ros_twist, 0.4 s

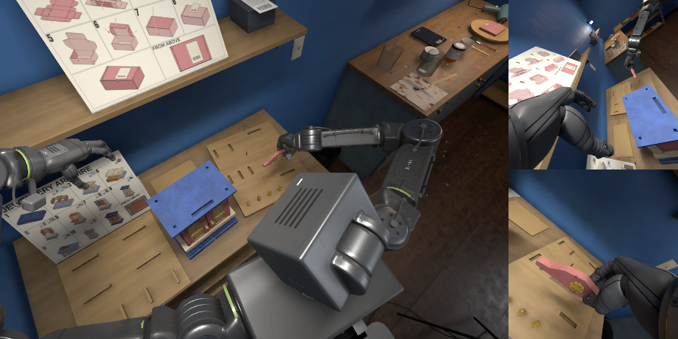R 495 -253 270, 1 0 -100, 100 8 1, 6, tips 13 28 104, 22 46 105, 5 47 105, -8 34 50, -17 32 45. L 452 299 590, 10 -14 -98, -55 82 -17, 66, tips 13 0 105, 20 -78 106, 5 -79 105, -8 -33 55, -18 -33 50. Base. Camera 46 138 1069, 46 -27 -85, -46 -89 4

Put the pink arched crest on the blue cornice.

right_twist: {linear: {x: -0.048, y: 0.180, z: 0.129}, angular: {x: 0.00, y: -0.01, z: 0.11}}
right_gripper: {position: 0.000}
right_thumb: {thumb_x: 0.000, thumb_y: 0.000, thumb_z: 0.000}
right_index: {index_x: 0.000, index_y: 0.000, index_z: 0.000}
right_middle: {middle_x: 0.000, middle_y: 0.000, middle_z: 0.000}
right_ring: {ring_x: 0.000, ring_y: 0.000, ring_z: 0.000}
right_little: {little_x: 0.000, little_y: 0.000, little_z: 0.000}
left_twist: {linear: {x: 0.000, y: 0.000, z: 0.000}, angular: {x: 0.00, y: 0.00, z: 0.00}}
left_gripper: {position: 0.066}
left_thumb: {thumb_x: 0.000, thumb_y: 0.000, thumb_z: 0.000}
left_index: {index_x: 0.000, index_y: 0.000, index_z: 0.000}
left_middle: {middle_x: 0.000, middle_y: 0.000, middle_z: 0.000}
left_ring: {ring_x: 0.000, ring_y: 0.000, ring_z: 0.000}
left_little: {little_x: 0.000, little_y: 0.000, little_z: 0.000}
cmd_vel: {linear: {x: 0.000, y: 0.000}, angular: {z: 0.000}}
